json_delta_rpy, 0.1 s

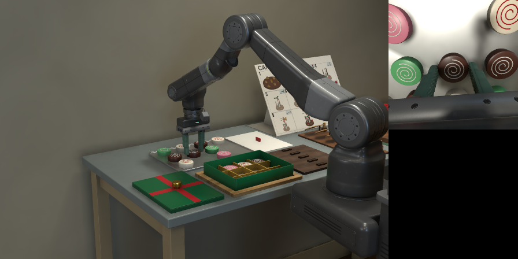R 717 159 28, 0 0 -100, -12 99 0, 50. Base. Camera -1036 982 685, 87 -41 -29, -43 -90 -1

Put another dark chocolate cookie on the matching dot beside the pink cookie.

{"arm": {"grip": 0.43}}
